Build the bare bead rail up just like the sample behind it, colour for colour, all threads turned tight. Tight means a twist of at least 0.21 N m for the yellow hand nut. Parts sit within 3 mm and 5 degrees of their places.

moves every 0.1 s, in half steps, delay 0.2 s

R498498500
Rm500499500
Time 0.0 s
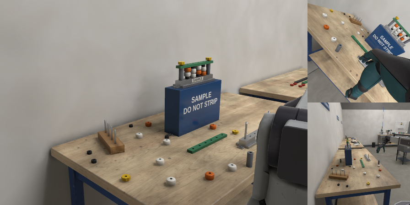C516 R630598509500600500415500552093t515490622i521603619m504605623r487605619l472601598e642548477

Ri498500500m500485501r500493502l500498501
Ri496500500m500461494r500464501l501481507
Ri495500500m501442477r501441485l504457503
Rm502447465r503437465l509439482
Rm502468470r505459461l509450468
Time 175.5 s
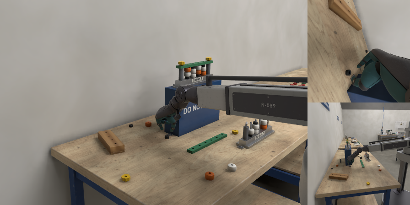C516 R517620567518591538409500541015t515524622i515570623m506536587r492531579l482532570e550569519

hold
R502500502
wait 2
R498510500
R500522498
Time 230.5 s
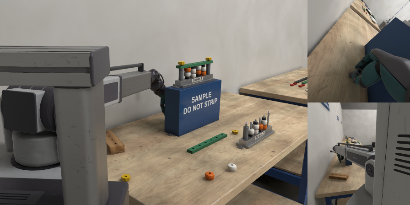C516 R523619623500600500590500543019t515530622i521564623m504564623r487563620l472566608e492566584

Rt501513495i500494499m500496498
Ri500493499
Rt500510497m500495498l500498500
Rt500506498i499495499
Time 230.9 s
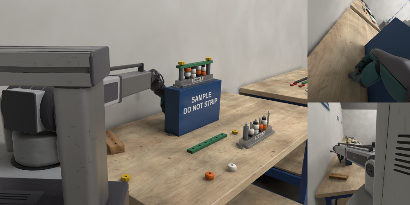C516 R523619623500600500590500543015t516533621i521563623m504563623r487558620l472561608e492566584

hold
hold
R500488500t500507498i500497499
R498476500500498500500m501497498
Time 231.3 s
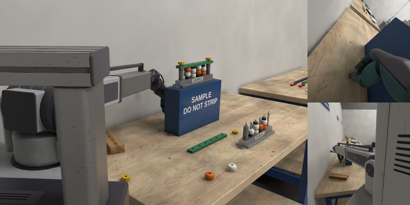C516 R523619623500600500590500543015t515532621i521561623m503563623r487558620l472560608e492566584

R482460500500488500500
R462448495500476500500t500507498m501497499
R448440486500468500500
R442432477500468500500
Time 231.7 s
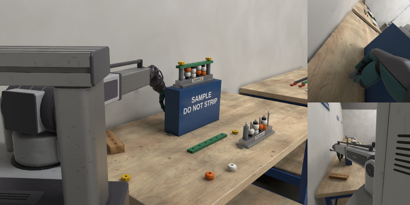C516 R520613623500600500587500549015t515532622i521561623m504563622r487558620l472559608e491562583

R450426461500472500500
R463426446500478500500t500509497i500496499m500495498
R473426434500484500500t500510497i500495499m500494498r500498500l501499500
R476426431500490502500t500511497
